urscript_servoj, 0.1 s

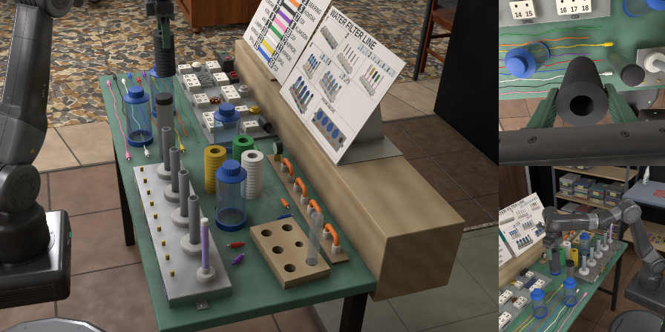R joints -52 38 45 0 97 47, 477 423 319, 1 0 -100, 7 -100 0, 58. Torso joints 395. Base. Camera 330 -1165 957, 21 80 -56, 97 -23 2
servoj([-0.9028, 0.6561, 0.7863, -0.0037, 1.6909, 0.8275])
rq_move(122)
set_torso([0.395])
set_base([0.000, 0.000, 0.0000])

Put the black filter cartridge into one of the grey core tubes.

servoj([-0.8781, 0.6094, 0.8150, -0.0040, 1.7102, 0.8024])
rq_move(133)
